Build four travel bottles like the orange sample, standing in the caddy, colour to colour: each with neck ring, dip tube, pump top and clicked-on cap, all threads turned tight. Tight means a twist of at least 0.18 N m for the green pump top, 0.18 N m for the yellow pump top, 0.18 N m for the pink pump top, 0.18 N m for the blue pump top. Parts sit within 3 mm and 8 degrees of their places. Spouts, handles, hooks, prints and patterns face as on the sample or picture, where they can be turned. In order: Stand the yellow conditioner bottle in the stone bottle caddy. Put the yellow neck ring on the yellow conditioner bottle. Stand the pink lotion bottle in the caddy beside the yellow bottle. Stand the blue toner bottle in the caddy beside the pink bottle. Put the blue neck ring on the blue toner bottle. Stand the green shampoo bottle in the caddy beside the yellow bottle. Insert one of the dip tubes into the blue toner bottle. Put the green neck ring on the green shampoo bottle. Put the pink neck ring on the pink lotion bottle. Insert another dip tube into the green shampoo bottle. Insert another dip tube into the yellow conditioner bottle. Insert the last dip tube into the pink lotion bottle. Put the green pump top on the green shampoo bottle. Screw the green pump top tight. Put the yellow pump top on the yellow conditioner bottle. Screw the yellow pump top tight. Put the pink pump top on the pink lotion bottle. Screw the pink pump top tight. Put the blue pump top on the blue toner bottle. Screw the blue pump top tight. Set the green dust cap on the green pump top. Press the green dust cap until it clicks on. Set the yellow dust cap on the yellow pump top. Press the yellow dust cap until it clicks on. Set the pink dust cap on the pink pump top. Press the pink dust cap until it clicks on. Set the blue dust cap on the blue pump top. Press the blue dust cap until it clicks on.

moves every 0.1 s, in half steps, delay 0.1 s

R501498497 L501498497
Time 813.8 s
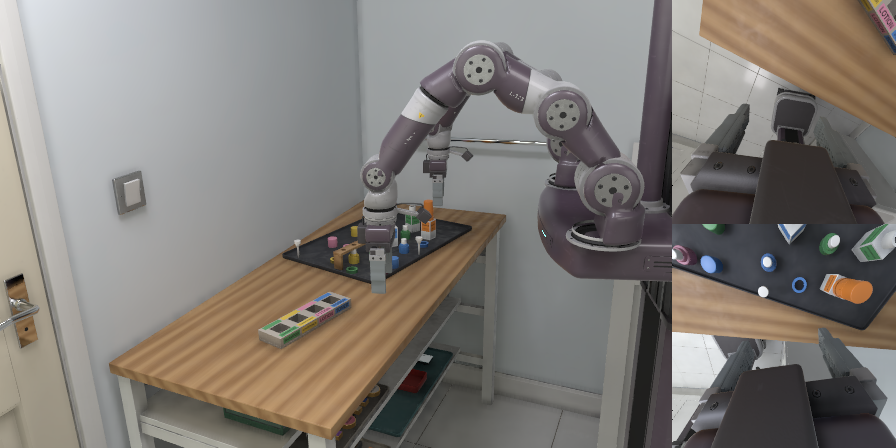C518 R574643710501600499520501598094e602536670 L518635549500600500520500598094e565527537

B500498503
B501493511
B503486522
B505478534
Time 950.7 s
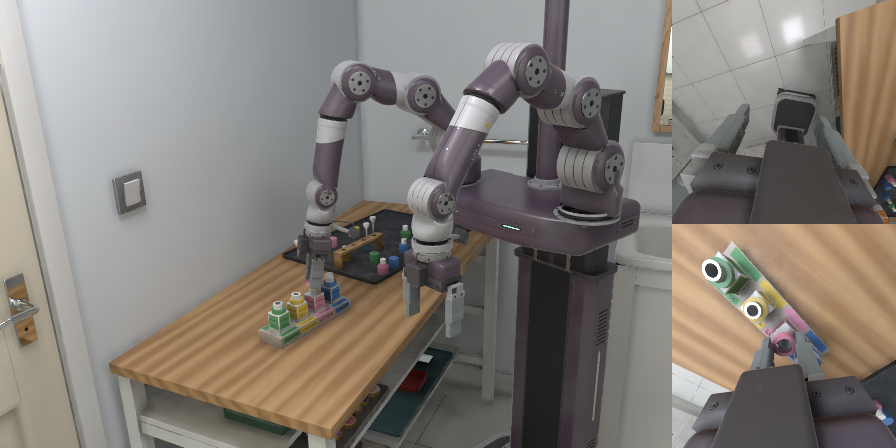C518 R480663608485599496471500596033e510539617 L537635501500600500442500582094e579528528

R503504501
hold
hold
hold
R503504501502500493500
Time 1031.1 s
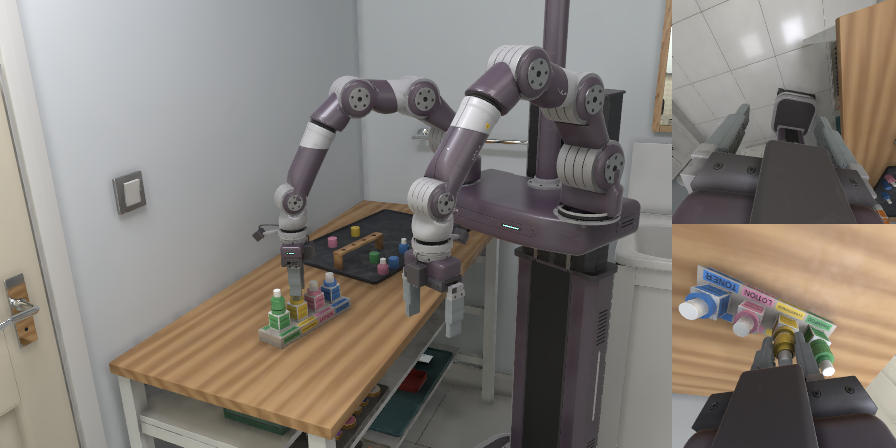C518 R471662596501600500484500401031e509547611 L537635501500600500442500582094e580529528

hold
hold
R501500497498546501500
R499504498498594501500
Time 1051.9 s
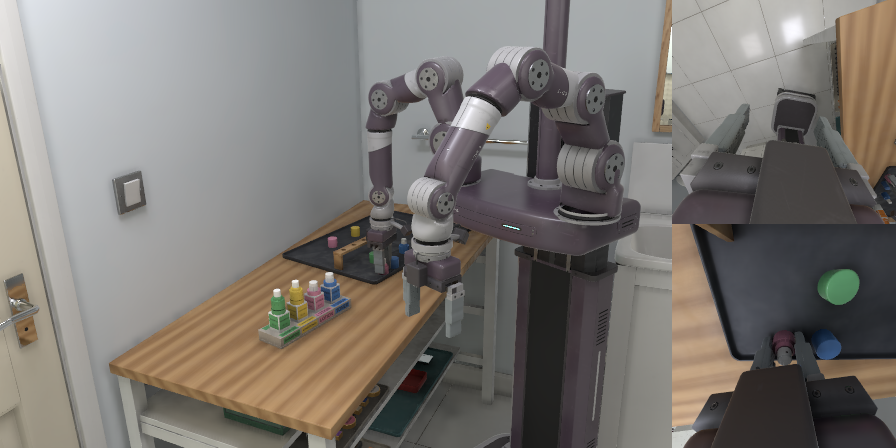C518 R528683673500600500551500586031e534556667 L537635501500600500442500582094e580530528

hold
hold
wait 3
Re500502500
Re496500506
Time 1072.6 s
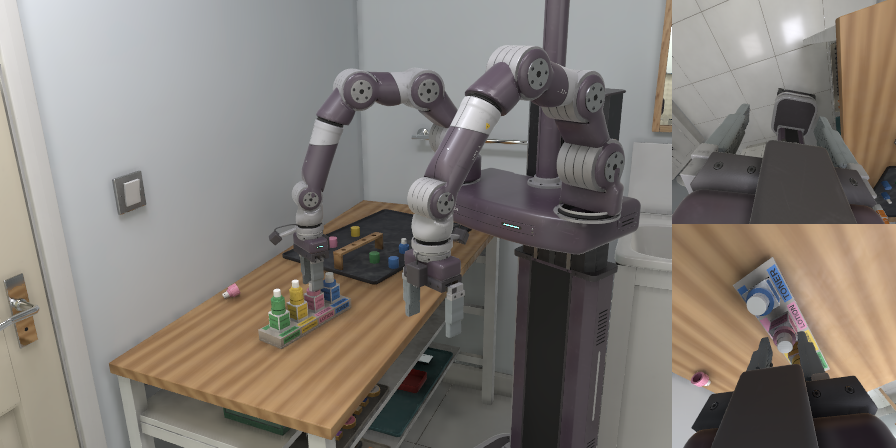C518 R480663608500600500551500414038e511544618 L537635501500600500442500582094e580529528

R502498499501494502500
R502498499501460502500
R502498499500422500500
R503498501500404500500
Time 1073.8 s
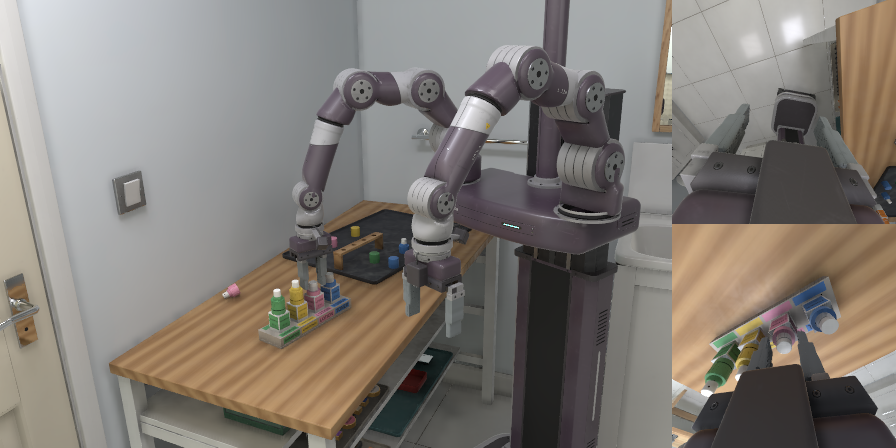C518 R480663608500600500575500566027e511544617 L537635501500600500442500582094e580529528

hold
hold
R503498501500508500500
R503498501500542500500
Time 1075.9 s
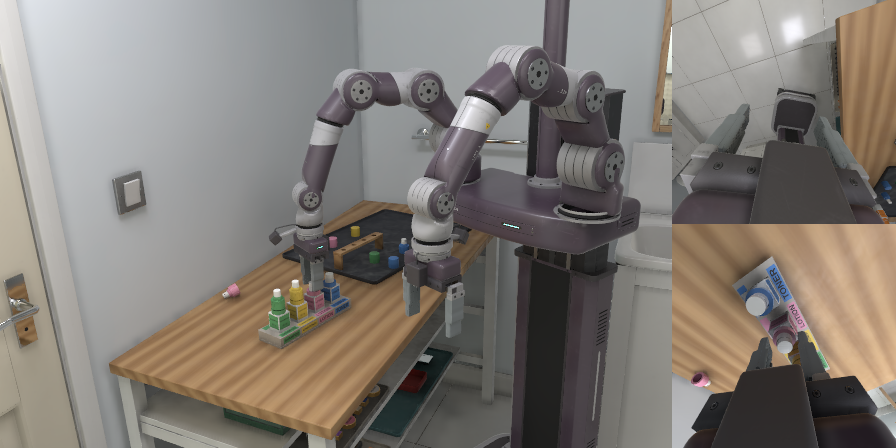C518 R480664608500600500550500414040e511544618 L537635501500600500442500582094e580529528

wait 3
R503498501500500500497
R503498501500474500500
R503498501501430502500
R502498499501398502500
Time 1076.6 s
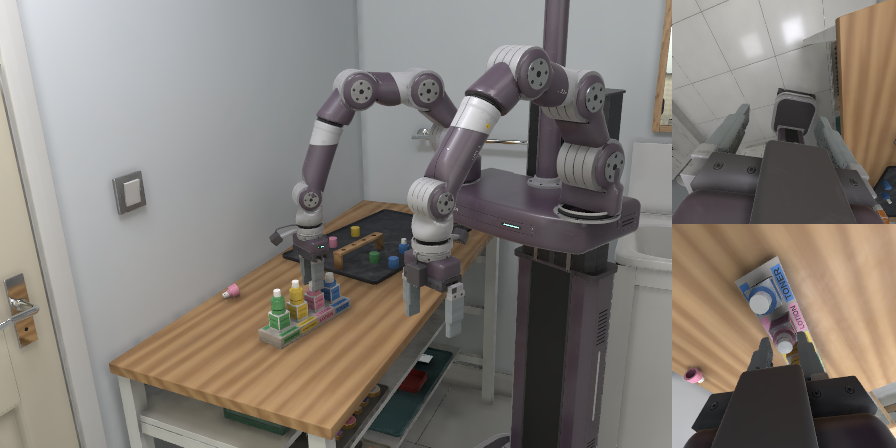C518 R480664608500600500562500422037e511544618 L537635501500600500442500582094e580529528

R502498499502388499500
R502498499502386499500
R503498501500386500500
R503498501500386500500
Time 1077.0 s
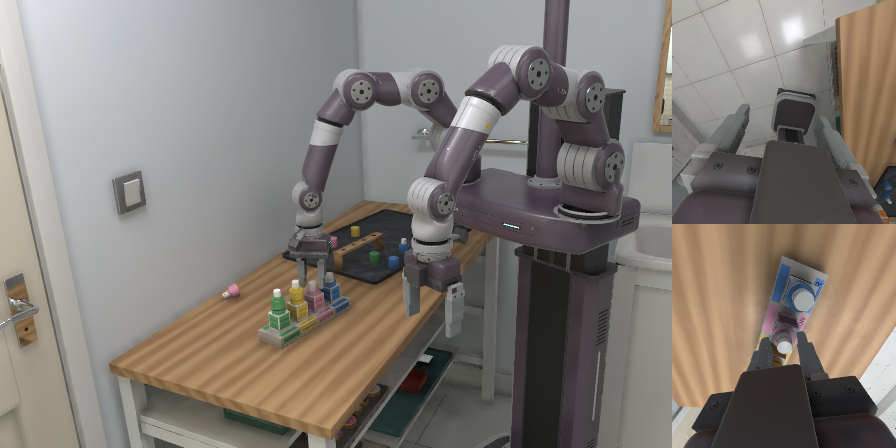C518 R480664608500600500600500492037e511544617 L537635501500600500442500582094e580529528

R503498501500386500500
R502498499501386502500
R502498499501386502500
R502498499502412499487
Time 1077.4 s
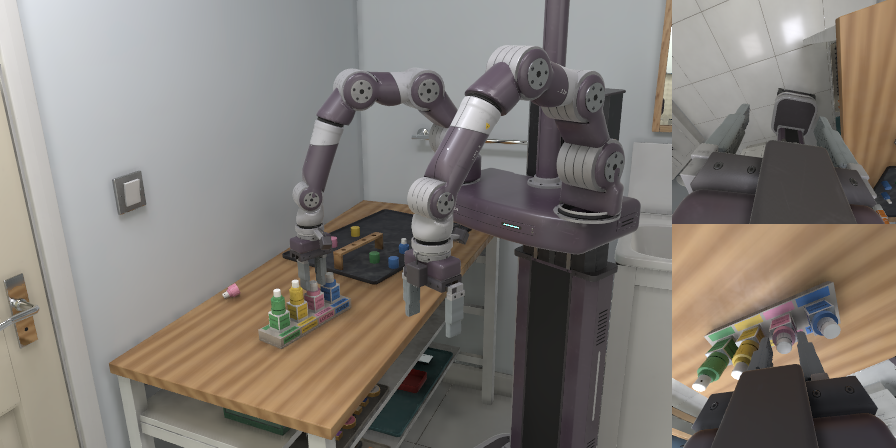C518 R480664608500600500572500569037e511544618 L537635501500600500442500582094e580529528

R503500501502456499500
hold
R503498501
R501496502498526501500
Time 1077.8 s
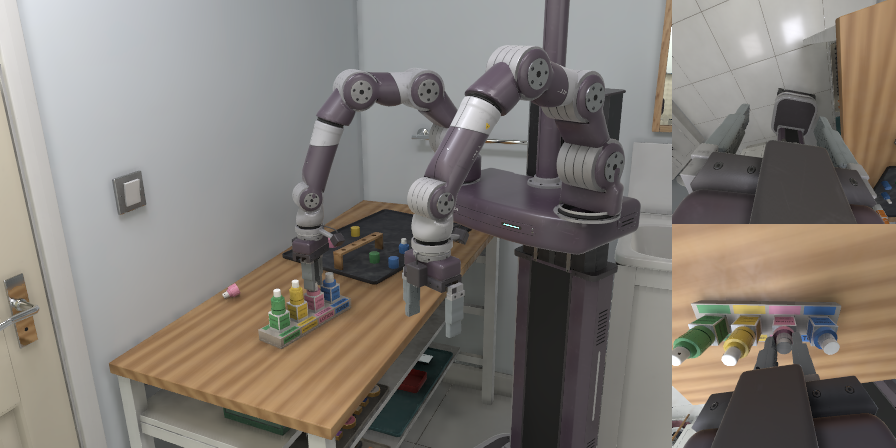C518 R480664608500600500548500588024e511544617 L537635501500600500442500582094e580529528

R500498500498570501500
R502500499500602500500
R502498499500612500500
R503498501498614501500
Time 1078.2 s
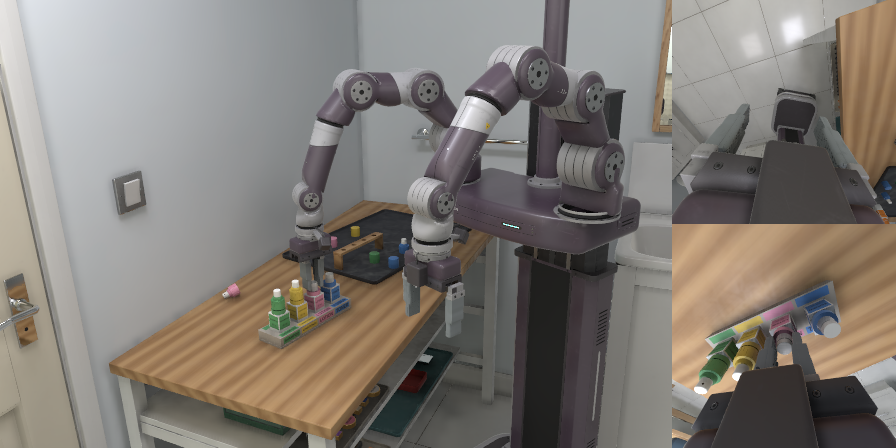C518 R480664608500600500586500550024e511544617 L537635501500600500442500582094e580529528

R503498501498614501500
R503498501498614501500 L503498501
R502498499498614501500
R502500499500614500500
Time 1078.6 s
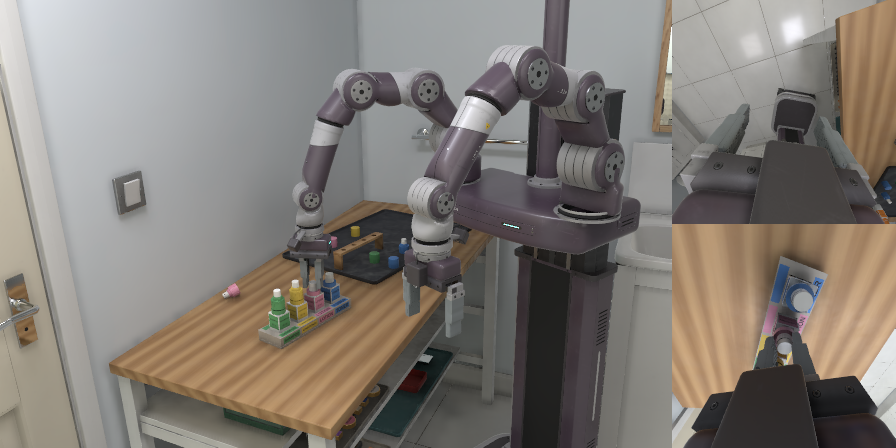C518 R480664608500600500591500459024e511544618 L537635501500600500442500582094e580529528

R502500499499614498500
R503498501498590501500
R503498501500544500500
hold
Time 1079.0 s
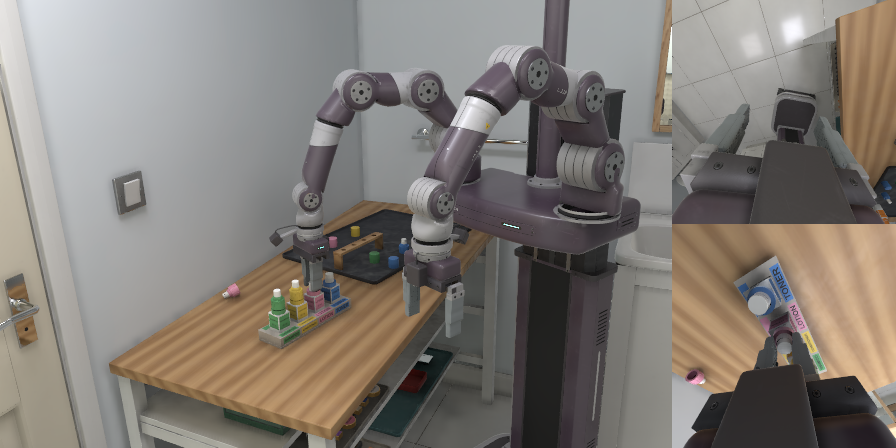C518 R480664608500600500551500414024e511544618 L537635501500600500442500582094e580529528

R502498499500500500500
hold
hold
R503498501500500500516
hold
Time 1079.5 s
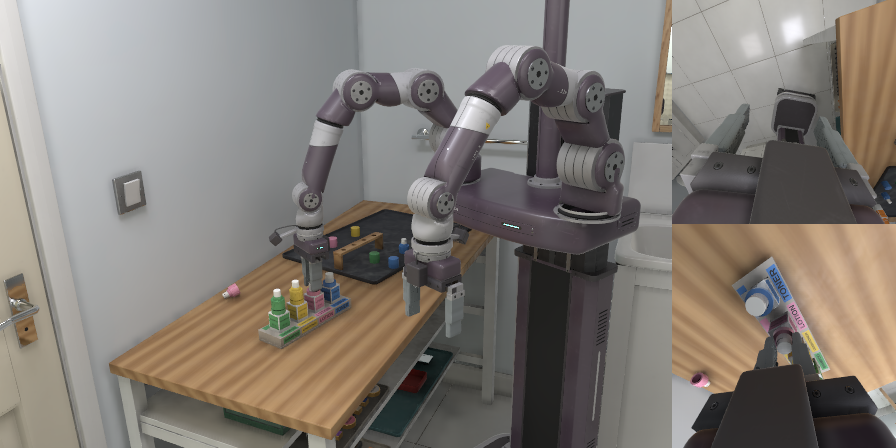C518 R480664608500600500551500414024e511544617 L537635501500600500442500582094e580529528

hold
hold
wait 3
R502498499500500500497
R502498499501476502500
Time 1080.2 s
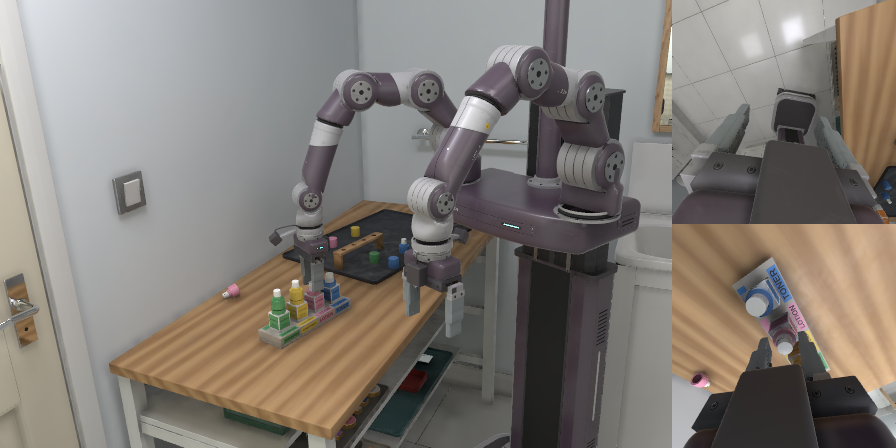C518 R480664608500600500551500414039e511544617 L537635501500600500442500582094e580529528

R503498501501432502500
R503498501500400500500
R503498501500390500500
R500498500500390500500
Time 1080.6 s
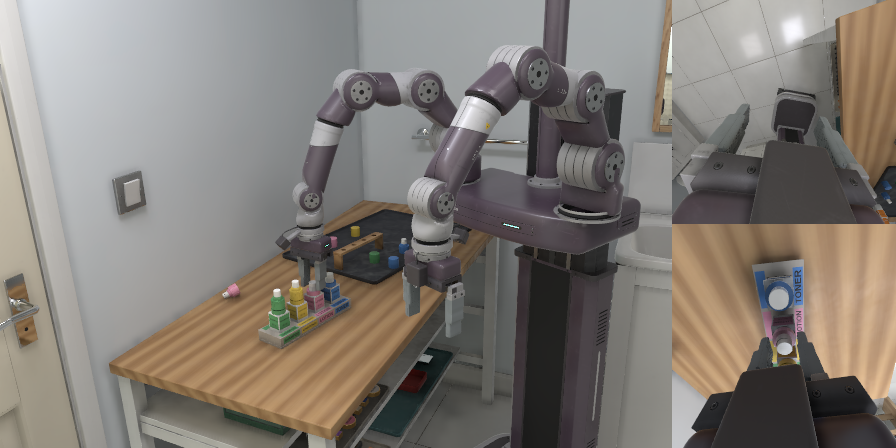C518 R480664608500600500587500451037e511544617 L537635501500600500442500582094e580529528

R500498500500388500500
R502498499503388501500
R503498501503390501500
R503498501500390500500
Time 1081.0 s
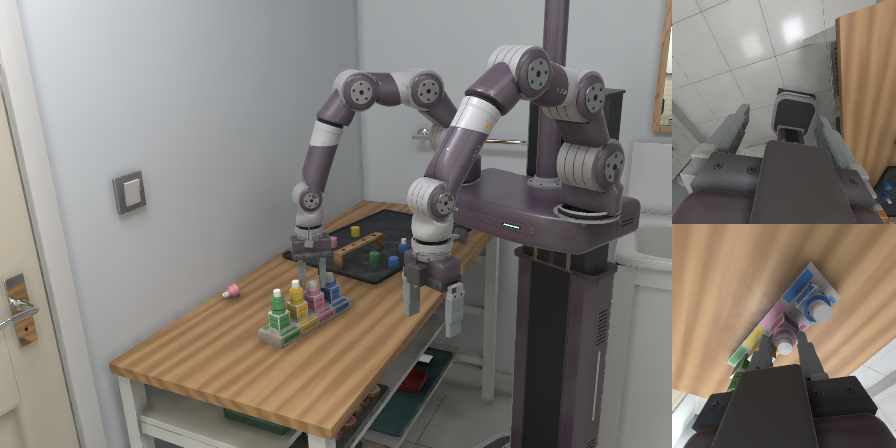C518 R480664608500600500592500540037e511544617 L537635501500600500442500582094e580529528

R503498501500388500500
R502498499500388500500
R502498499502390499500
R503498501502390499500
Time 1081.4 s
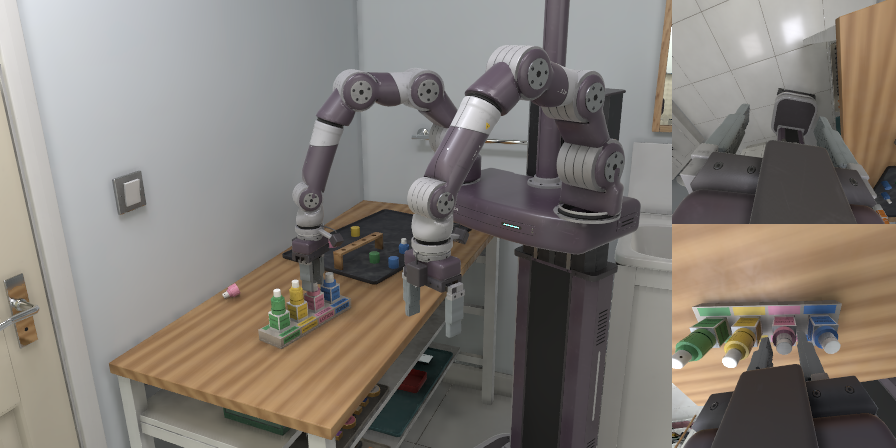C518 R480664608500600500542500591037e511544618 L537635501500600500442500582094e580529528

R503498501500390500500
R503498501500388500500
R502498499501388502500
R502498499501390502500
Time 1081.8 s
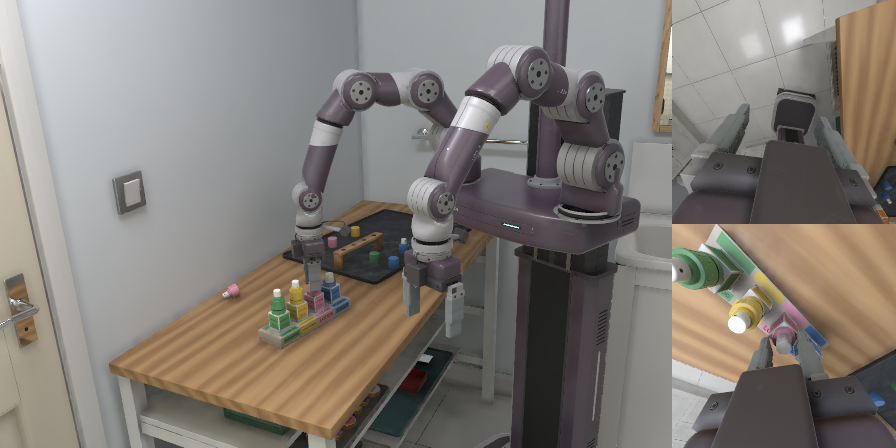C518 R480664608500600500463500593037e511544618 L537635501500600500442500582094e580529528

R502498499501390502500
R503498501502390499500
R503498501502388499500
R500498500500414500487
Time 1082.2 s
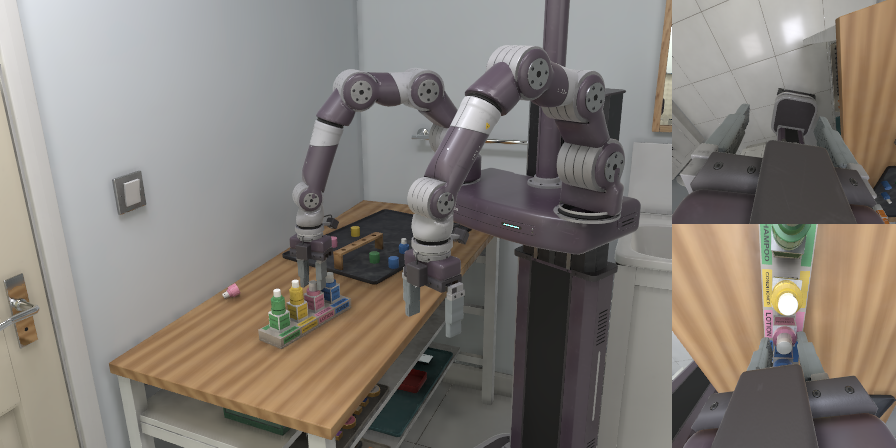C518 R480664608500600500407500536037e511544617 L537635501500600500442500582094e580529528

R500498500501458502500
R503498501501488502500
hold
R503498501500526500500
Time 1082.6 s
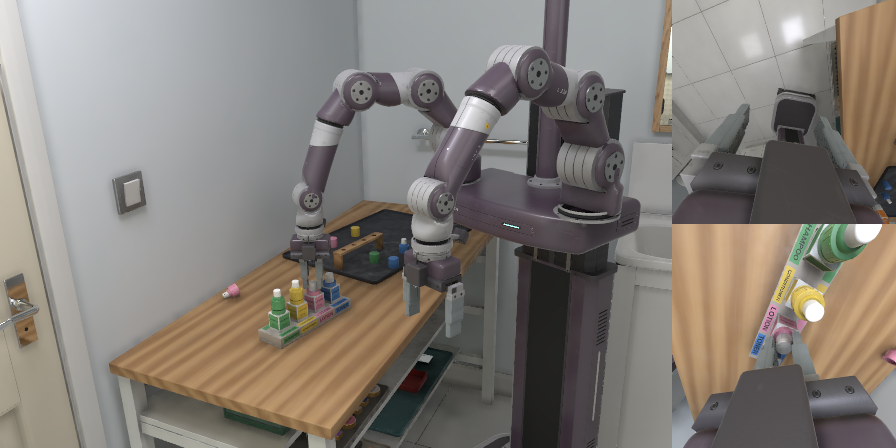C518 R480664608500600500400500507024e511544617 L537635501500600500442500582094e580529528

R502498499500570500500
R502498499498600501500
R503498501498608501500
R503498501497610499500
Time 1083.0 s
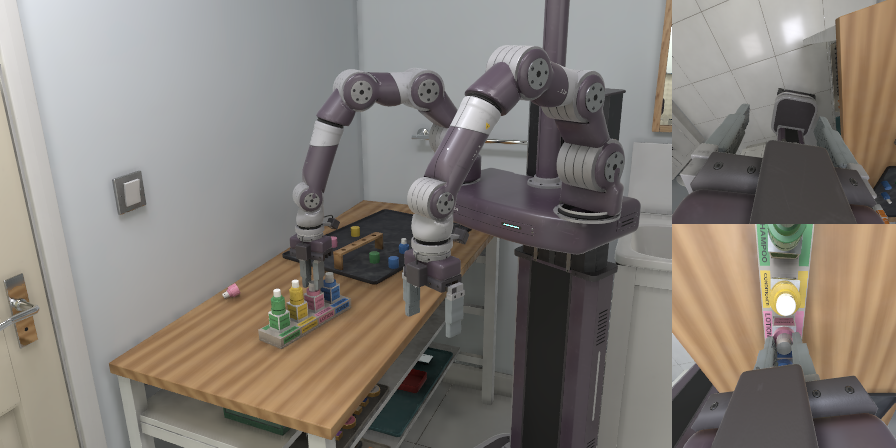C518 R480664608499600500418500557024e511544617 L537635501500600500442500582094e580529528

R503498501499612498500
R502500499500612500500
R502500499500610500500
R502498499498610501500
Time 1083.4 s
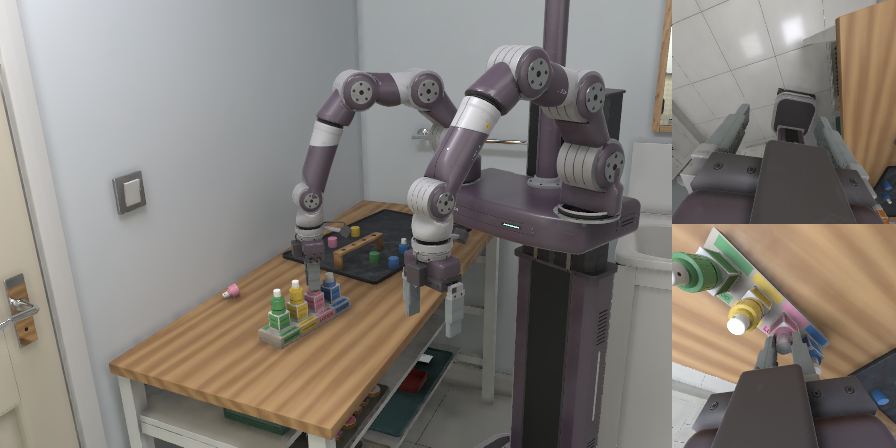C518 R480664608500600500486500599024e511544617 L537635501500600500442500582094e580529528

R501498502498612501500
R503498501498612501500
R503498501498612501500
R502498499498610501500
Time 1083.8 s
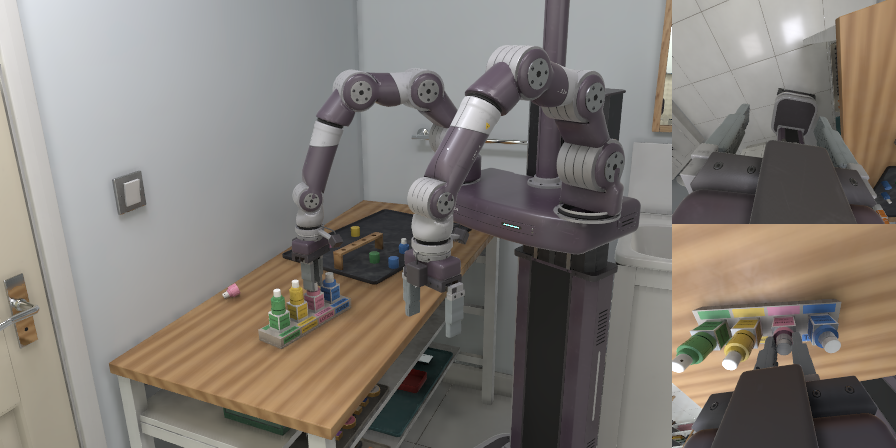C518 R480664608500600500563500578024e511544617 L537635501500600500442500582094e580529528

R502498499499610498500
R502498499499610498500
R503500501498612501500
R503500501498612501500
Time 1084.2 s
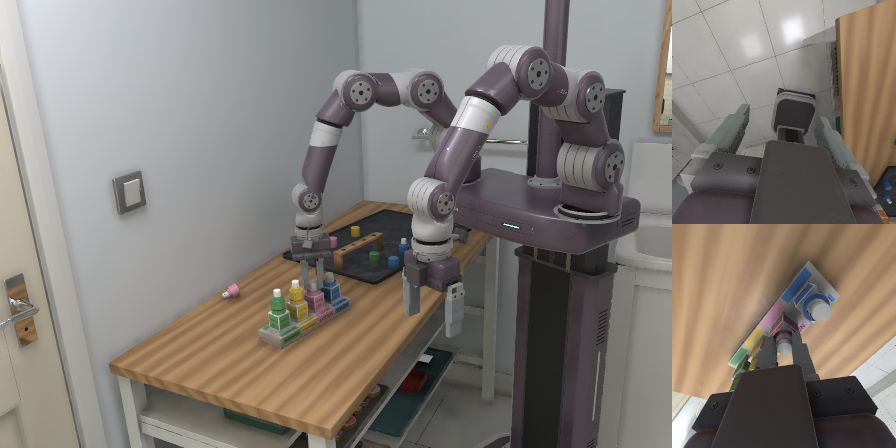C518 R480664608500600500600500497024e511544617 L537635501500600500442500582094e580529528

R503498501500610500500
R502498499500610500500
R502498499500610500500
R502498499500586500500
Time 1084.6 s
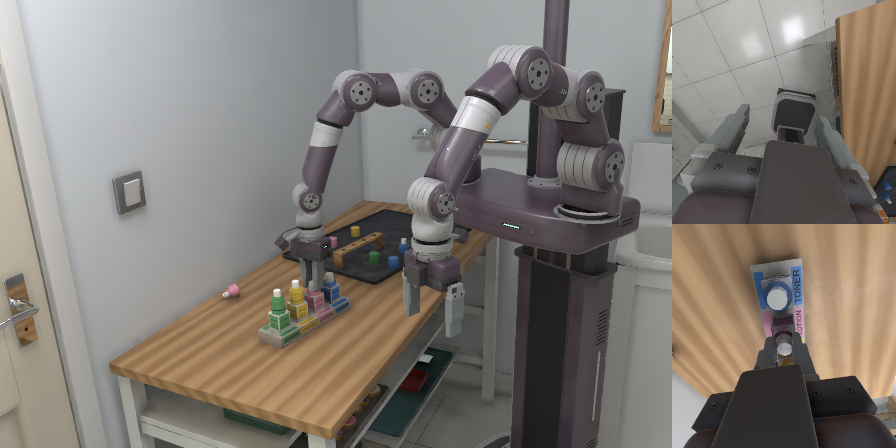C518 R480664608500600500574500432024e511544617 L537635501500600500442500582094e580529528

R501498502500544500500
hold
hold
R502498499
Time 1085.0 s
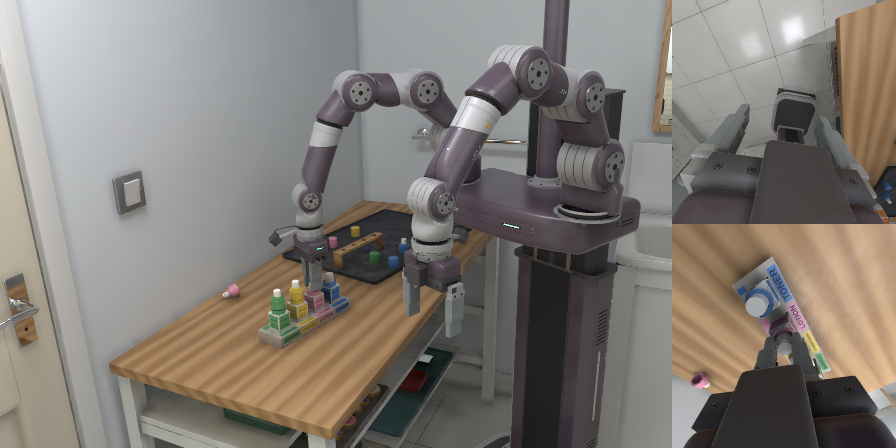C518 R480664608500600500550500414024e511545617 L537635501500600500442500582094e580529528

R502498499500498500516
hold
hold
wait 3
R503484501
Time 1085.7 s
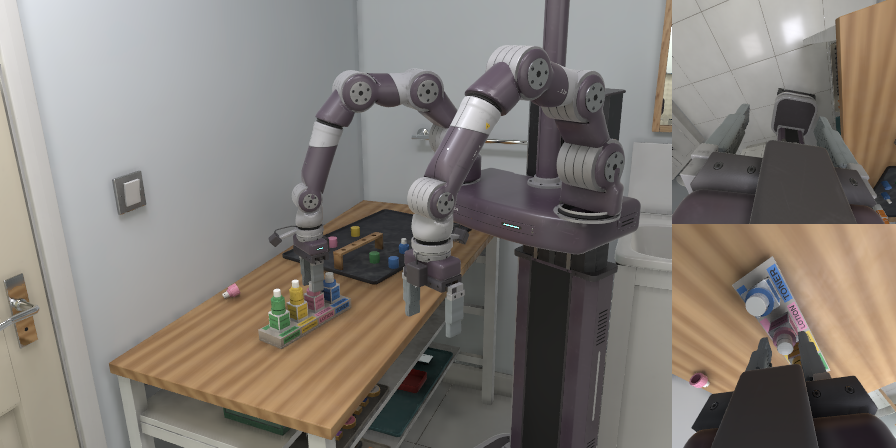C518 R480664608500600500551500414040e511545617 L537635501500600500442500582094e580529528

R501470502
R487458511
R466456524500500500506
R438464541
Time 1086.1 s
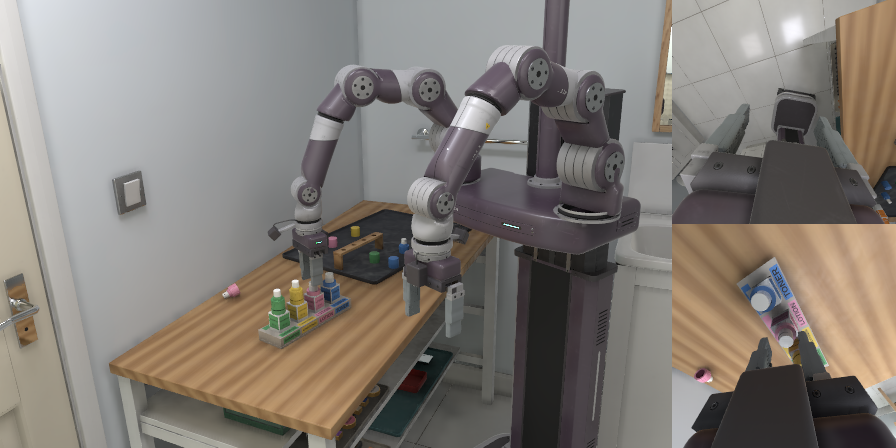C518 R478659609500600500551500414040e512541619 L537635501500600500442500582094e580529528

R419478556
R409492562
R407502562501500502500
R405512563501500508500
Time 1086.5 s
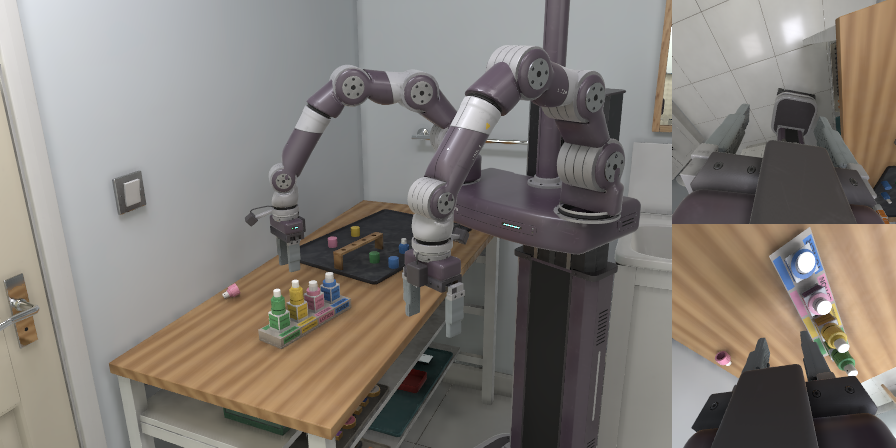C518 R462654619501600500551499414046e507543626 L537635501500600500442500582094e580529528

R405518563501500516500
R405526563502500525500
R406530560506500530500
R417536555513502527500
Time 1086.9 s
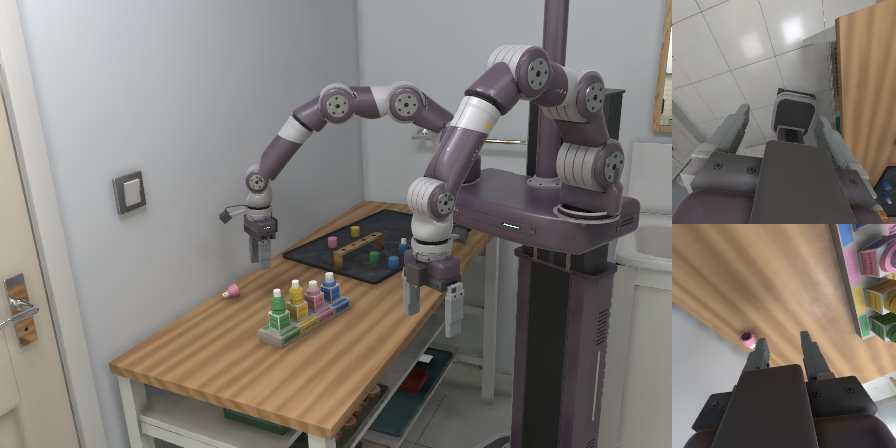C518 R442659633492600500551504414046e499555634 L537635501500600500442500582094e580529528

R431538546520502521500
R452538533519500513500
R471538522513500506500
R485530511508502504500
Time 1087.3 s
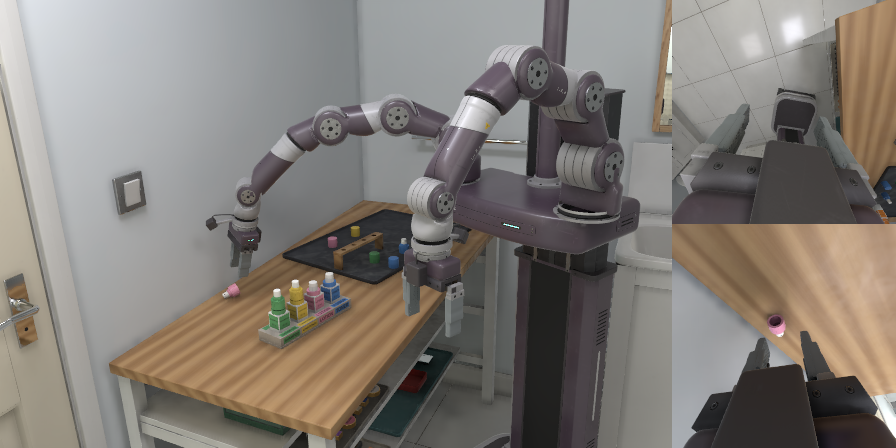C518 R427667643479597510549520415046e495569636 L537635501500600500442500582094e580529528

R495518504
R502508499
hold
hold
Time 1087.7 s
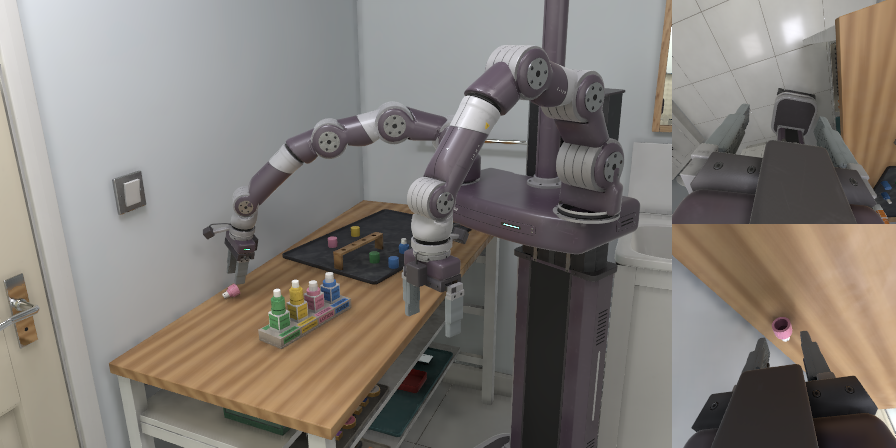C518 R425672644478597514548523415046e494575636 L537635501500600500442500582094e580529528

hold
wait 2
R504496499
hold
hold
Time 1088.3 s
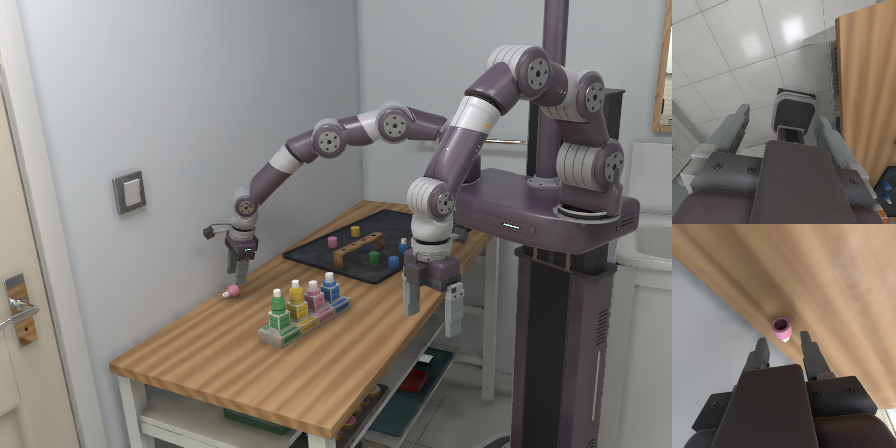C518 R425672644477596514548523416046e494575636 L537635501500600500442500582094e580529528

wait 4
R497508503500498500500
R492520507500496500500
R490532509
R489538510501496502500
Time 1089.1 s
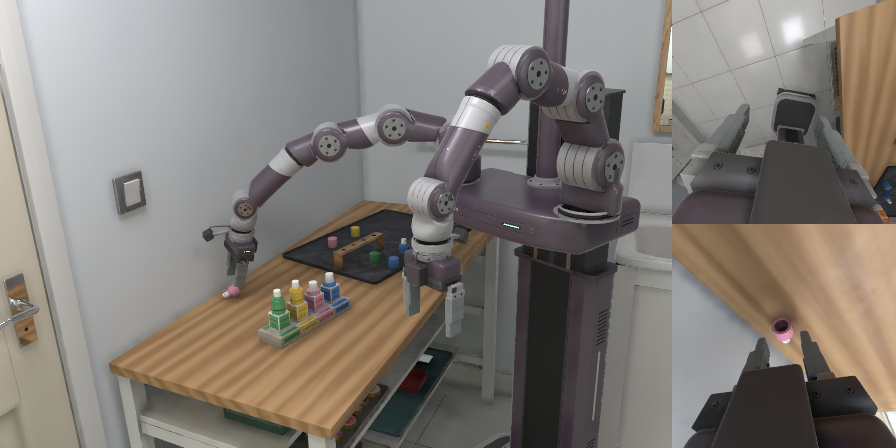C518 R424674645478597513550523416046e494579637 L537635501500600500442500582094e580529528

R494534508
R499526503
R502514499
R502504499
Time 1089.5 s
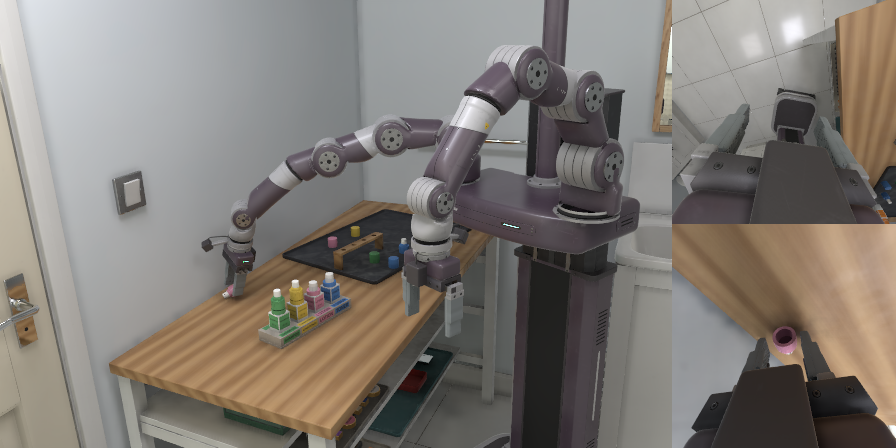C518 R422682647477596513551523417046e494588638 L537635501500600500442500582094e580529528

R502498499
hold
R504498499500500500478
hold
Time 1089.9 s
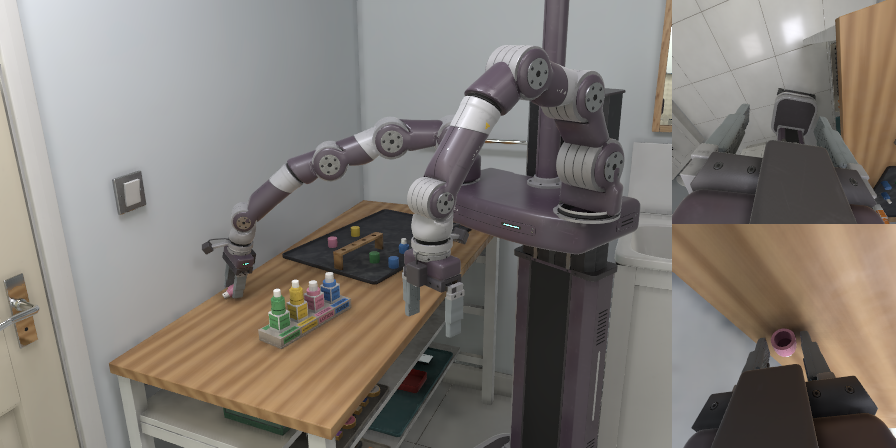C518 R422683647477596513551524417046e494590638 L537635501500600500442500582094e580529528

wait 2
R503498501
hold
R502498499500500500490
R504498499
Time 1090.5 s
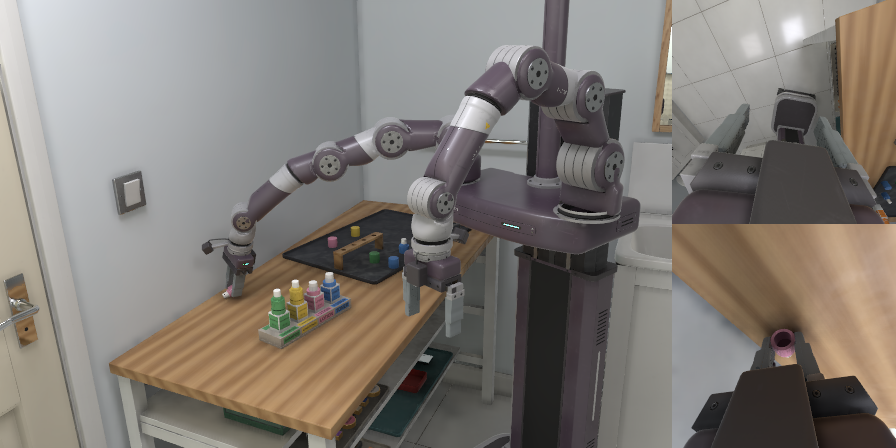C518 R422683647477596513551523417031e494590638 L537635501500600500442500582094e580529528

hold
hold
hold
R504482501
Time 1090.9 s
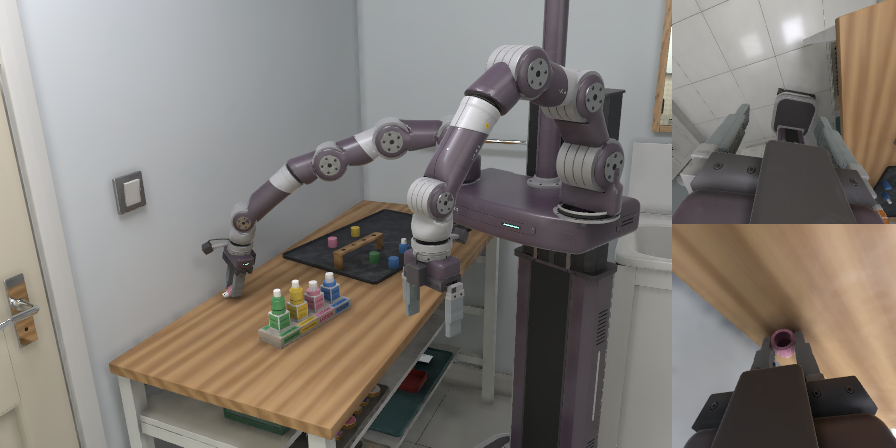C518 R422683647477596513551524417031e494590638 L537635501500600500442500582094e580529528

R508468499500494500500
R518464503497474497500
R533474506496452493500
R546480512499432484500
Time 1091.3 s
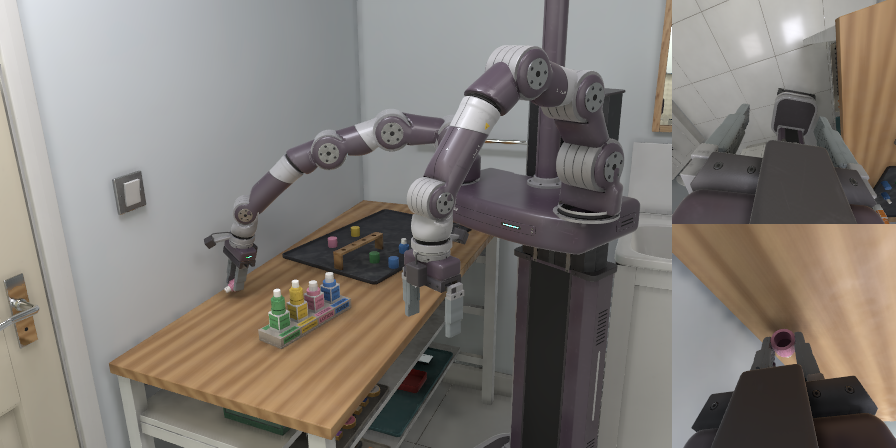C518 R425677647477597507566521428031e494579640 L537635501500600500442500582094e580529528

R557486515503418476500
R560492516506412473500
R560494516506410475500
R563496517505410477500
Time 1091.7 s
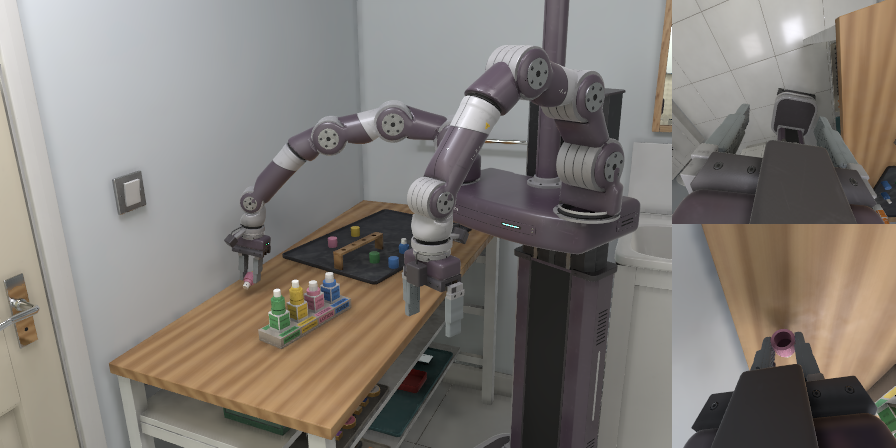C518 R437676650492600501598508481031e495574644 L537635501500600500442500582094e580529528

R563498519503408482500
R561500520499408485500
R559500519498408488500
R561502518496408487500
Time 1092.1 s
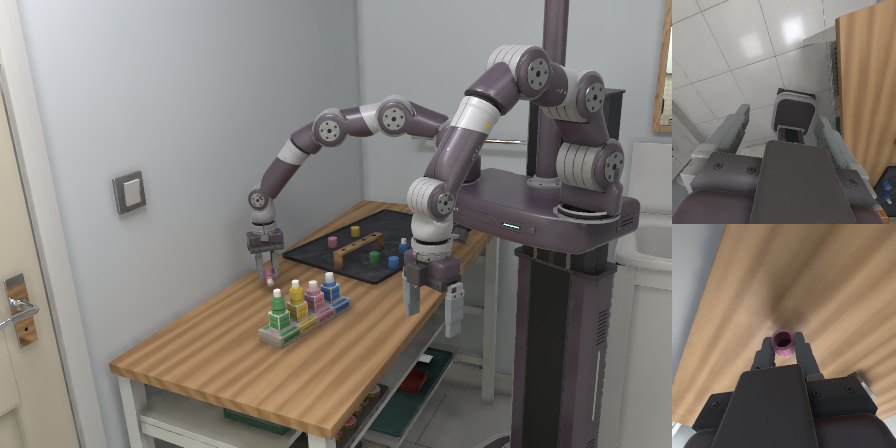C518 R449676654503600499588498547031e497569647 L537635501500600500442500582094e580529528

R561504518493410485500
R554506516492418488500
R547506514491428490500
R539506510492442494500
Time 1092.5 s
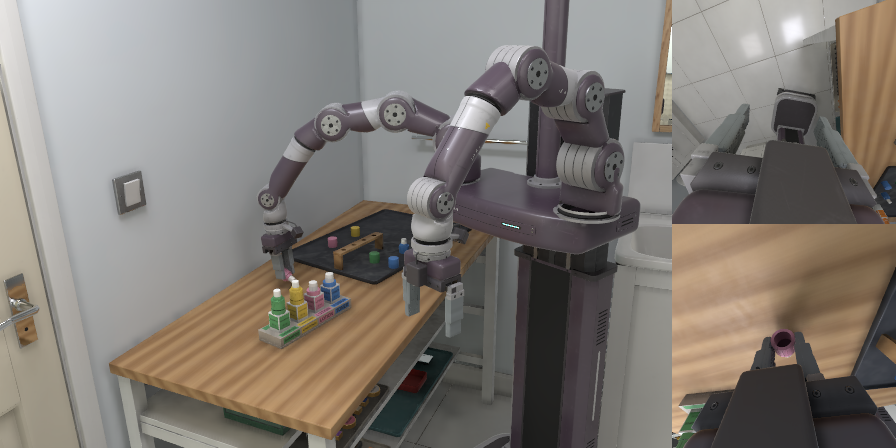C518 R459677657511599498551496586031e498568650 L537635501500600500442500582094e580529528

R528506510493456498500
R519506506496470499500
R513506502498482501500
R506502500500492500500
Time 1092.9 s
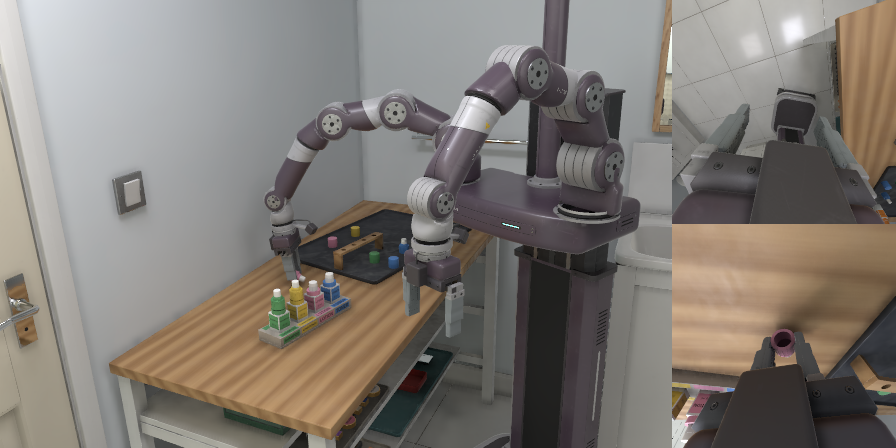C518 R464679659514599497523500597031e499567652 L537635501500600500442500582094e580529528

hold
R502498499
hold
R502500499
R502508499
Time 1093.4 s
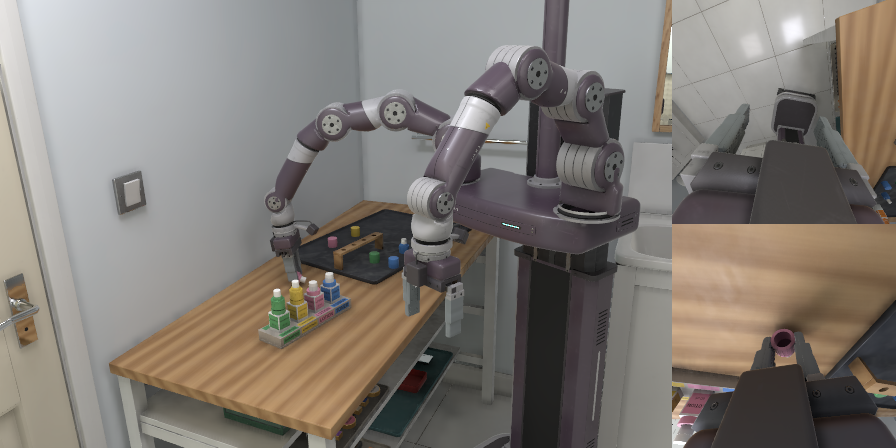C518 R465680659514599497521500598031e499568652 L537635501500600500442500582094e580529528

R503516501
R503514501
hold
R502502499
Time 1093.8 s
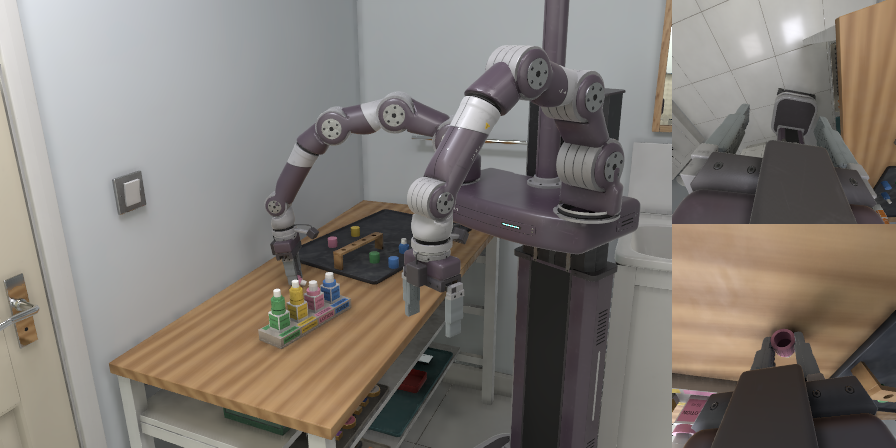C518 R465683659514599497521500598031e498570652 L537635501500600500442500582094e580529528

hold
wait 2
R502500499
R502498499501500502510
hold
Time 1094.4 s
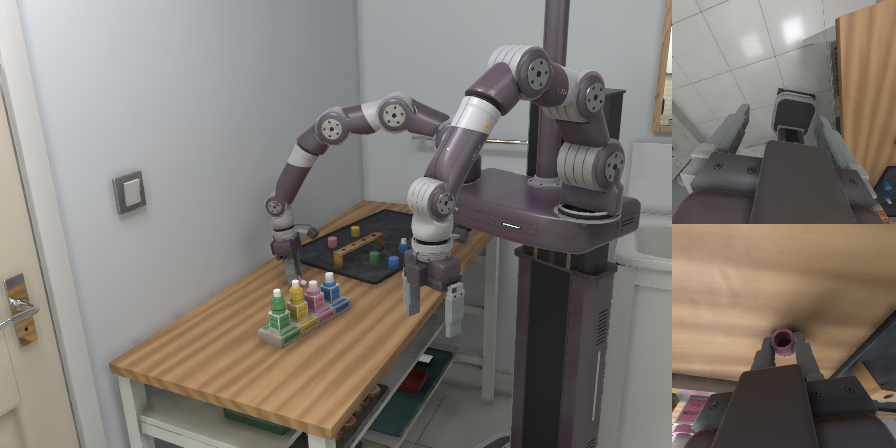C518 R465683659514599497521500598033e498570652 L537635501500600500442500582094e579530528

hold
hold
R504496501501500502500
R502496499502500514500
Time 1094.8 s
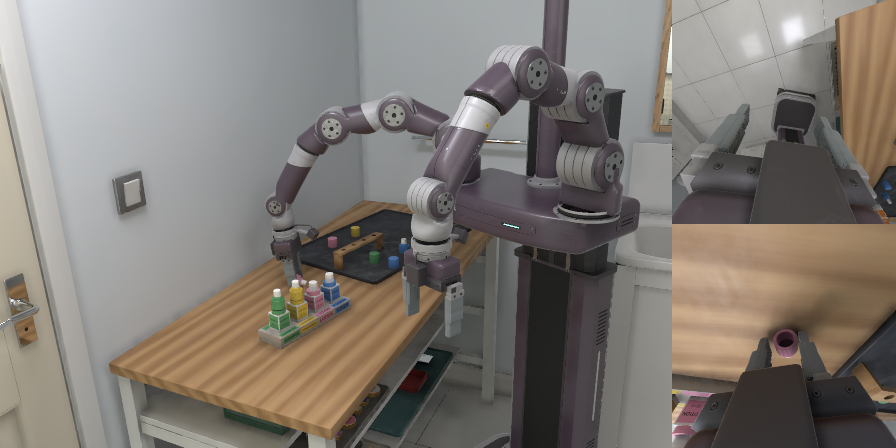C518 R464683659514599497521500598041e498570652 L537635501500600500442500582094e580529528

R502496499505500528500
R504496499507500534500
R504496501507500535500
R502496499507500535500
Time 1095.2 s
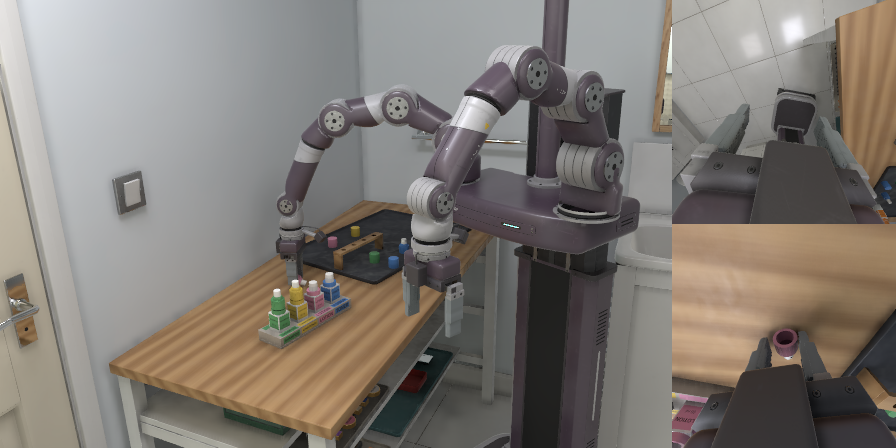C518 R465683659498600500521500598041e501564651 L537635501500600500442500582094e580529528

R502496499507500535500
R502498499507500535500e523498494
R503498501507500535500 Le501502502
R503498501507500535500
